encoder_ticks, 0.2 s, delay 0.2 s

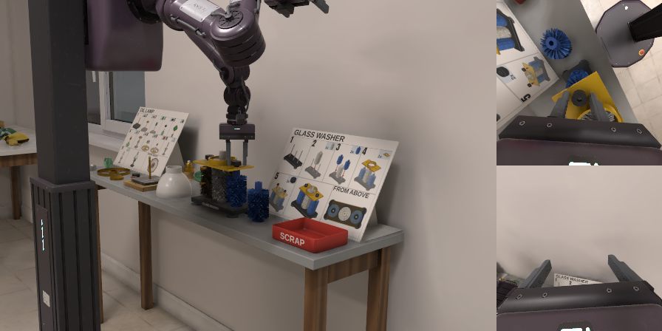R joints -12 66 51 144 -66 -16 -73, 475 -282 1357, 92 23 -32, 26 -96 5, 110. L joints 92 -4 -131 81 -49 9 -130, 445 -22 909, 0 0 -100, -81 59 0, 38. Torso joints 874. Base. Camera -641 -1403 1221, 62 76 -18, 77 -63 1
1912,2803,2624,3688,1302,1868,1215,110,3099,2008,555,2964,1487,2145,569,38,874,0,0,2048

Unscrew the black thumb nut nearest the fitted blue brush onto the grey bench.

1911,2802,2624,3688,1301,1868,1215,110,3099,2006,554,2963,1487,2147,568,18,874,0,0,2048
